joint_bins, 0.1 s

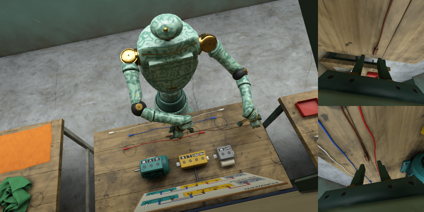R joints 78 6 -98 75 115 -129 33, 461 -88 60, -4 -46 -89, 100 -8 0, 36. L joints 40 42 -32 80 65 -122 -41, 507 486 56, 3 48 -88, -100 9 1, 36. Torso joints 346. Base. Camera 923 -141 1320, -49 1 -87, 19 98 -9

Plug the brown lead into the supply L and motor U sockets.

126 130 127 131 125 130 128 49 126 129 128 128 126 132 127 58 128 128 128 128
